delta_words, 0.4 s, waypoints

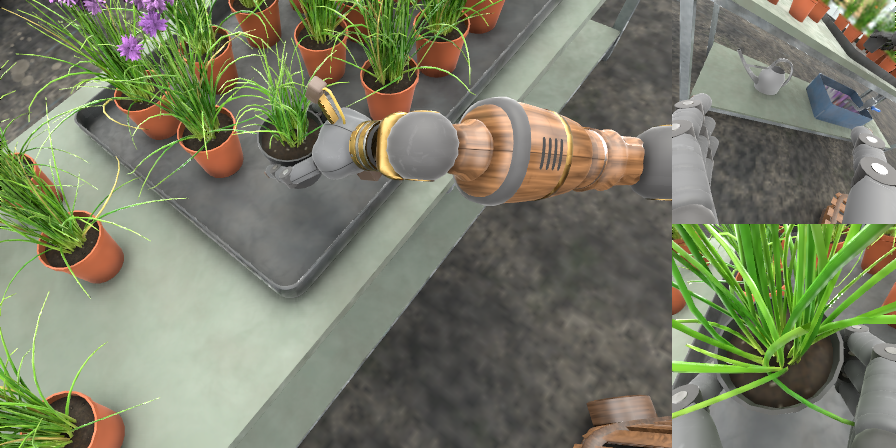R -111 536 412, -70 54 47, 56 0 83, 80, tips 0 -53 145, 23 45 147, 0 45 146, -23 42 147. L -15 627 -477, -49 34 81, 68 -44 59, 126, tips 0 76 145, 23 -74 147, 0 -74 147, -23 -74 147. Camera 1379, -9 88 46, 100 10 0

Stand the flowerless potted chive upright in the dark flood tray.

R right 11 down 39 away 13 cw 2 close 15t500515500i500492499m500490499r500493499 L right 0
